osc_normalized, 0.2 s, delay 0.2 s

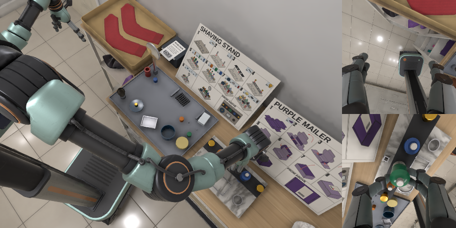R 307 -684 136, -1 -1 -100, -98 -20 2, 33, tips 0 -25 145, 12 25 146, -12 25 146. L 491 230 189, 0 0 -100, 0 -100 0, 126, tips 0 75 145, 12 -74 147, -12 -74 147. Base. Camera 6 -569 1032, 36 20 -91, 47 -88 0

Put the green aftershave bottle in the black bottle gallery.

[-0.002, -0.002, -0.069, 0.000, 0.000, 0.000, 0.72, 0.000, 0.000, 0.000, 0.000, 0.000, 0.000, 0.000, 0.000, 0.000, 0.000, 0.000, 0.000, 0.000, 0.000, 0.000, -1.00, 0.000, 0.000, 0.000, 0.000, 0.000, 0.000, 0.000, 0.000, 0.000, 0.000, 0.000, 0.000]
